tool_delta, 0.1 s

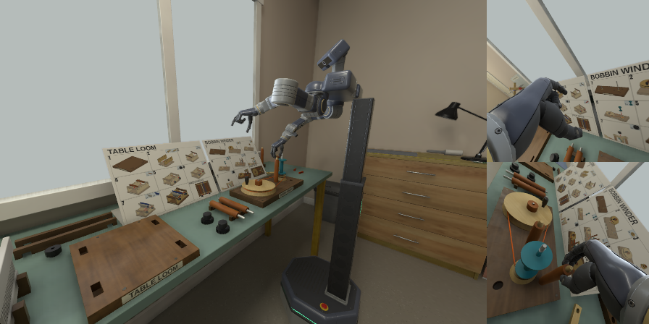R 253 247 1309, -3 100 -3, -95 -3 -32, 18, tips 14 30 123, 24 63 125, 6 63 124, -10 43 56, -22 42 51. L -20 25 1080, -39 91 13, 91 40 -6, 57, tips 15 2 124, 15 -96 125, 6 -44 74, -10 -40 66, -22 -39 60. Base. Camera 438, 0 21 98, 100 0 0

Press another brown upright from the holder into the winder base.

R500498507502500500485t505533486i497485495m499484493r500500500l500500500 L500499501500500500501t500500501i500500500m500500499r500500500l500500500 B500500500
